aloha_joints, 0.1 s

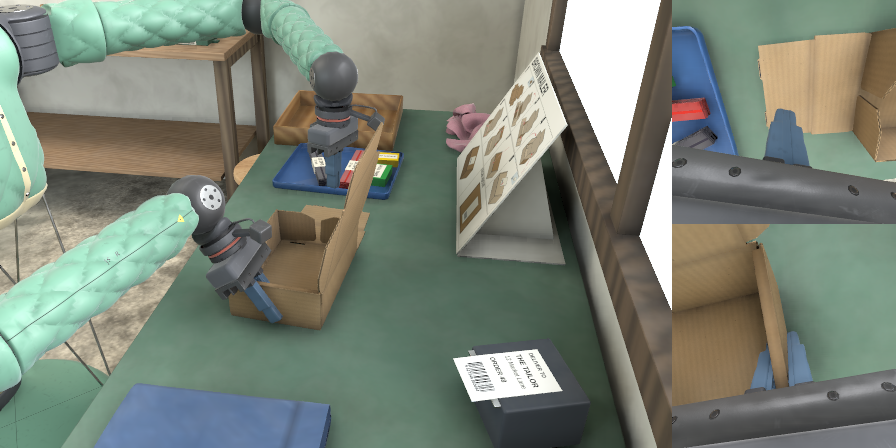R joints 70 45 -80 121 43 -84 76, 753 -125 22, 56 -1 -83, -1 -100 1, 9. L joints 91 50 -93 108 91 -86 41, 755 224 80, 0 -4 -100, -29 -96 4, 0. Torso joints 542. Base. Camera 1055 -878 650, -22 83 -51, 97 25 -1
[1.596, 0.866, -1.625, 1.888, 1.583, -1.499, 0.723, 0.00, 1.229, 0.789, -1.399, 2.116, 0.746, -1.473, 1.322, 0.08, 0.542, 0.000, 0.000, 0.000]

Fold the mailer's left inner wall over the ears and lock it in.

[1.586, 0.912, -1.670, 1.891, 1.538, -1.483, 0.831, 0.00, 1.215, 0.789, -1.411, 2.113, 0.704, -1.453, 1.331, 0.06, 0.540, 0.000, 0.000, 0.000]
